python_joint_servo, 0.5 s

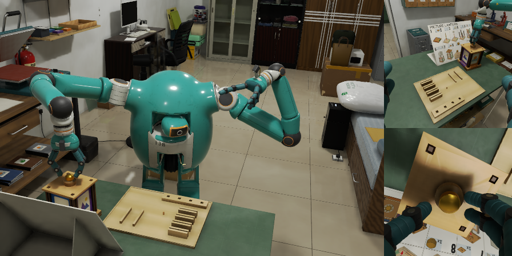R joints 109 84 -85 96 -74 88 121, 496 -341 205, 1 1 -100, -6 100 1, 39, tips 0 -28 146, 12 27 147, -12 28 147. L joints 34 60 62 142 -61 90 -71, 279 247 414, 59 -75 -29, -78 -62 2, 126, tips 0 75 145, 12 -74 147, -12 -74 147. Torso joints 452. Base. Camera 1618 30 873, -91 4 -40, 2 100 4
right.servo_j([1.905, 1.459, -1.489, 1.669, -1.287, 1.534, 2.117])
right.gripper.move(0.039)
right.move_thumb(0.000, -0.028, 0.146)
right.move_index(0.012, 0.027, 0.147)
right.move_middle(-0.012, 0.028, 0.147)
left.servo_j([0.601, 1.042, 1.090, 2.479, -1.056, 1.563, -1.247])
left.gripper.move(0.126)
left.move_thumb(0.000, 0.075, 0.145)
left.move_index(0.012, -0.074, 0.147)
left.move_middle(-0.012, -0.074, 0.147)
torso.move(0.452)
base.move(0.000, 0.000, 0.000)

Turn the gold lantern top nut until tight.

right.servo_j([2.005, 1.550, -1.416, 1.794, -1.276, 1.621, 2.197])
right.gripper.move(0.045)
right.move_thumb(0.000, -0.031, 0.146)
right.move_index(0.012, 0.030, 0.147)
right.move_middle(-0.012, 0.031, 0.147)
